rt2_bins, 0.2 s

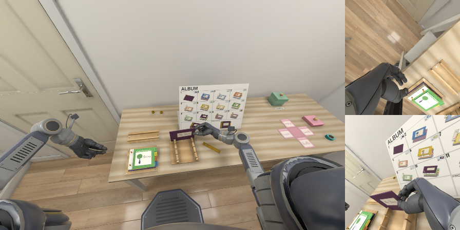R 437 -181 92, -1 94 -35, 100 0 -3, 0, tips 15 41 124, 24 54 126, 7 55 125, -10 40 62, -21 40 56. L 394 314 99, -16 -86 -48, -2 -49 87, 12, tips 15 -33 124, 23 -61 125, 6 -60 125, -10 -40 66, -21 -39 60. Base. Camera 109 -9 675, 63 -8 -77, -13 -99 0

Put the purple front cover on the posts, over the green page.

0 128 129 161 128 129 128 255 128 128 128 128 128 128 128 128 128 128 128 127 128 128 127 128 128 128 128 128 128 222 128 128 128 128 128 128 128 128 128 128 128 128 128 128 128 128 128 128
